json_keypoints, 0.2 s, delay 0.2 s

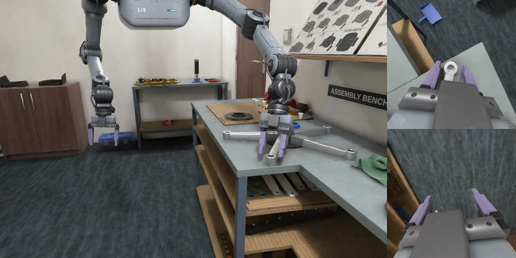R 172 -296 -10, 4 -11 -99, -21 -97 10, 94. L 638 233 41, 28 -31 -91, -75 -66 0, 52. Base. Camera 1268 -227 363, -91 29 -30, 31 95 -3
{"right": {"points": [167.5, -282.5, 108.8, 183.6, -240.8, -16.3, 160.1, -351.7, -4.4]}, "left": {"points": [603.6, 270.5, 149.7, 610.7, 208.9, 40.8, 664.4, 256.5, 41.1]}, "base": [0.0, 0.0, 0.000]}

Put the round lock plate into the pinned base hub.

{"right": {"points": [167.3, -281.1, 108.8, 183.4, -239.3, -16.3, 159.9, -350.2, -4.5]}, "left": {"points": [533.2, 297.8, 198.0, 535.6, 240.6, 86.6, 588.7, 288.8, 86.1]}, "base": [0.0, 0.1, 0.000]}
